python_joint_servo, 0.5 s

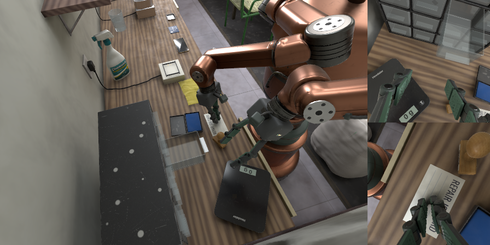R joints 131 -22 147 130 90 81 4, 473 -186 25, -9 25 -96, 98 19 -4, 10. L joints 127 51 -111 95 -75 44 -143, 642 -1 208, 46 -26 -85, -49 -87 0, 68. Torso joints 338. Camera 899 102 746, -35 -44 -83, -71 70 -7
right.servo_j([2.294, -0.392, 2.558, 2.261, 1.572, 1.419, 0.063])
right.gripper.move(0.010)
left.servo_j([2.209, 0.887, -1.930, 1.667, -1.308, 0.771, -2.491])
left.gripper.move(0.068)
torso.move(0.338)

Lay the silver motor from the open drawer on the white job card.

right.servo_j([2.289, -0.393, 2.561, 2.259, 1.580, 1.416, 0.062])
right.gripper.move(0.009)
left.servo_j([2.208, 0.887, -1.929, 1.666, -1.307, 0.771, -2.492])
